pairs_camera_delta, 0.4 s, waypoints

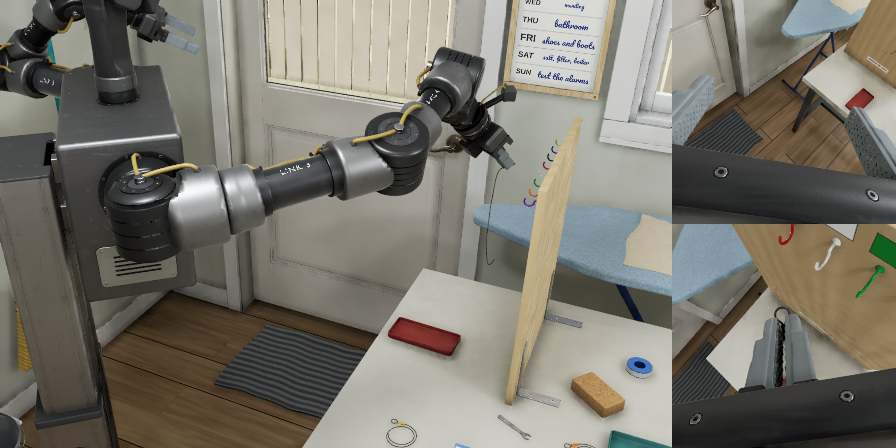R 338 -126 1452, 60 50 63, 44 45 -78, 5. L -333 -425 1670, 84 33 44, 22 54 -81, 110. Base. Camera 1079, 0 -87 -49

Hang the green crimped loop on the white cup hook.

R: position x=+21 y=-6 z=-28 rotation rx=+1.1 ry=+7.6 rz=-0.6 grip=-4 | L: position x=+0 y=+0 z=-1 | base forward=+0 left=+0 turn_left=+0.0
